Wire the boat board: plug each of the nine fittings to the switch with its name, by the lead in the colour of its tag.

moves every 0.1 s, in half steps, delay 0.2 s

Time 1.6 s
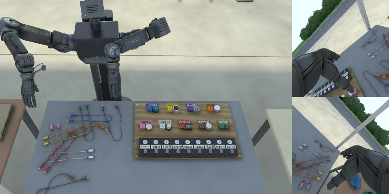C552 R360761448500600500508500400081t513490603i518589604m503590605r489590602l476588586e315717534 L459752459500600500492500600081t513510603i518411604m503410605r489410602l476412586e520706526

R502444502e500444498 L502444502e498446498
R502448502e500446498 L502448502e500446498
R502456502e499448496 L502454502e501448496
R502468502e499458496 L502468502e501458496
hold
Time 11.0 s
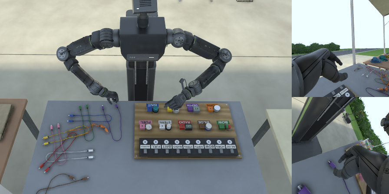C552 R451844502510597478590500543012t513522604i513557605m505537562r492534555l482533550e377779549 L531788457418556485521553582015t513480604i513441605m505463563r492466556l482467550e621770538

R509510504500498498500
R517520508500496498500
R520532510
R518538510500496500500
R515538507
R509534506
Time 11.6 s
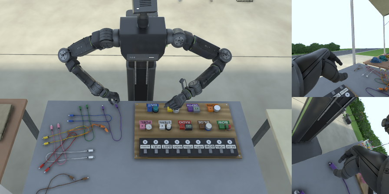C552 R453847503511597478590500544012t513522604i513557605m505537562r492534555l482533550e378782549 L531788457418556485521553582015t513480604i513441605m505463563r492466556l482467550e621770538

R505528503
R504522503
R500516502
R500510502
R500508502
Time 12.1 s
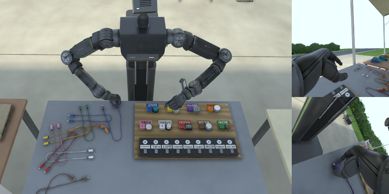C552 R454853503512597478589500545012t513522604i513557605m505537562r492534555l482533550e381787550 L531788457418556485521553582015t513480604i513441605m505463563r492466556l482467550e621770538

Rt500505499i500496499m500500499r500500499
Rt501510498i501492498m500500497r500500497l500500498
Rt501512498i501490498l501500498
Rm500500497
R498506502t501504499m500500497r500500498l501500498
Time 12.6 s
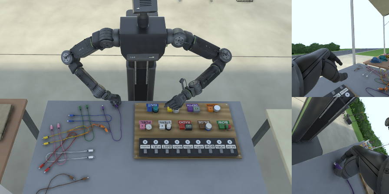C552 R455854503512597478589500545006t512526603i513554604m505537561r492534554l482533549e382787550 L532788457418556485521553582015t513480604i513441605m505463563r492466556l482467550e621770538

Rt501495501i500503501r500500498
Rt500494501i499504501r500501498l500500498
Rt501496501i500502501m500500501r500501500l500501500
Rt501502500i501498500
Rt501507499i501493499m500500499r500501499l500501499
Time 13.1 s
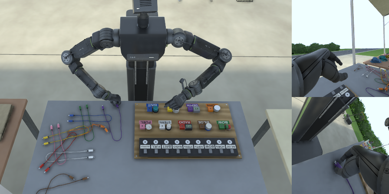C552 R455854503512597478589499545004t512527603i513552604m506537557r492534551l482533546e382787550 L532788457418556485521553582015t513480604i513441605m505463563r492466556l482467550e621770538

Rt501508498i501493498m500500497r500500498
Rt501508498i501492498l500500498
Ri501491497m500500498r500500498l500500498 L498498502
Rm500500498r500501498 L496498499
Rm500501498l500501498 L491500496
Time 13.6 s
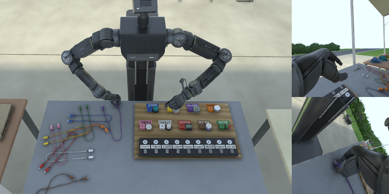C552 R455853504512597478589499545002t512530603i513551604m506537555r492534550l482534545e382787550 L532788457418556485521553582015t513480604i513441605m505463563r492466556l482467550e621770538

L484502490498500500500
Rm500501499r500501499 L468510477494498499500
L456518466486496499500
L447526460475492501500
R496504501 L445528462467488503500
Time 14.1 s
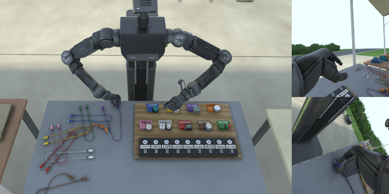C552 R455854504512597478589499545002t512530603i513551604m506538553r492536548l482535543e382787550 L529788455419556484521554581015t513480604i513441605m505463563r492466556l482467550e620771535

R496494501 L446530464466486507500
R498480500 L450530467474486509500
R502450492 L452530467487488514500
R505420478t501504499i501496499 L454530466501490516500
R513398450t500501500i500499500m500500501 L455530462518496520500
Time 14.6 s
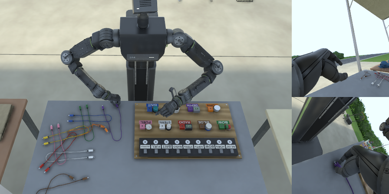C552 R454852503512597478589499545002t512529603i513550604m506538553r492536547l482535543e381787550 L518794446419548468514569571015t513480604i513441605m505463563r492466556l482467550e610787529

R518388424496496501500i500498500r500499501l500499501 L451532459534502523500
R521398410475484501500t500503499i500496499m500499502 L450532457552510527500
R523414411453470500500t501505499i501494499m500500501 L450534455565518532500
R522434417434458503500t501506498i501494498m499500500r499501500l501500500 L452532457575524534500e465484425
R521448421427450505500t501507498i501493498m500501499r499501499 L451532461577526534500e456490429
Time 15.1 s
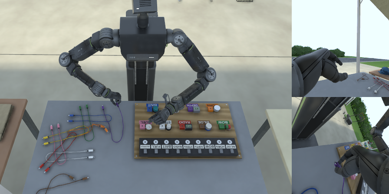C552 R457833491512595473587503549003t512528604i513550604m506537554r492535548l481534544e380785542 L508800438411540477504557582015t513480604i513441605m505463563r492466556l482467550e600795522

R518458422424446511500t501509497i501492497l500501499 L447530462571526531500e447492430
R519464420425446515500m500500499 L445530462562524527500e435502437
R522468417426446519500t501509497i502491497 L442530465543516517500e431508449
R522470415427450526500 L443528470525510509500e434512462
R522472413428454530500i501493498 L447522479
